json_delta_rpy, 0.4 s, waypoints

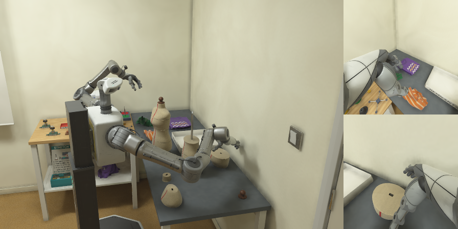R 747 -200 139, 0 54 -84, 100 -2 -2, 104, tips 6 -30 124, 25 132 122, 7 132 122, -11 132 119. L 404 494 405, 39 -41 -82, -72 -69 1, 59, tips 12 -13 134, 25 -89 136, 7 -88 135, -11 -43 71. Base. Camera -273 -1633 985, 39 86 -34, 91 -41 0

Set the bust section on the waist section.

{"right": {"position": {"x": -0.5, "y": 27.5, "z": -44.5}, "rotation": {"roll": 0.4, "pitch": -0.2, "yaw": 0.0}, "index": {"index_x": 0.0, "index_y": -0.7, "index_z": 0.6}, "middle": {"middle_x": -0.1, "middle_y": 0.4, "middle_z": 0.4}}, "left": {"position": {"x": 0.0, "y": 0.1, "z": 0.0}, "thumb": {"thumb_x": -0.3, "thumb_y": -0.1, "thumb_z": 0.0}, "index": {"index_x": 0.0, "index_y": -0.2, "index_z": 0.0}, "middle": {"middle_x": 0.0, "middle_y": -0.1, "middle_z": 0.0}, "ring": {"ring_x": 0.0, "ring_y": -0.2, "ring_z": -0.3}}}
